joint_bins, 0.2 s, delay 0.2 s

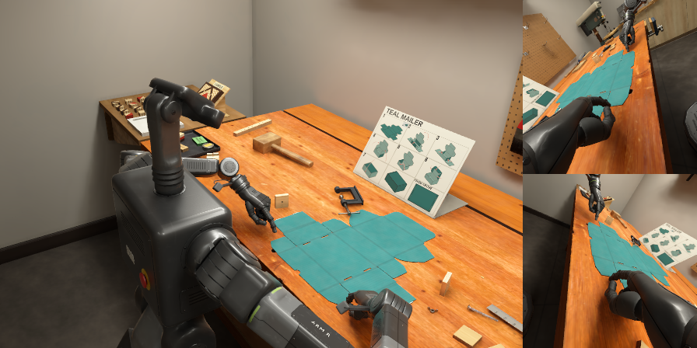R joints 43 65 -65 108 94 -37 -32, 399 -196 -2, 1 19 -98, 51 84 17, 0, tips 32 78 95, 29 110 121, 6 40 64, -9 38 59, -22 37 55. L joints 24 70 -37 100 109 -51 -53, 403 297 17, 1 -19 -98, -51 84 -17, 0, tips 33 -78 94, 28 -110 121, 6 -40 64, -10 -38 58, -22 -38 54. Torso joints 347. Base. Camera -318 -867 934, 47 75 -46, 85 -53 0

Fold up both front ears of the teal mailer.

129 127 126 127 128 129 127 0 128 128 128 128 127 128 128 128 128 128 128 128 128 128 128 127 127 128 127 128 129 126 0 128 128 128 128 128 128 128 128 128 128 128 128 128 128 128 129 128 128 128
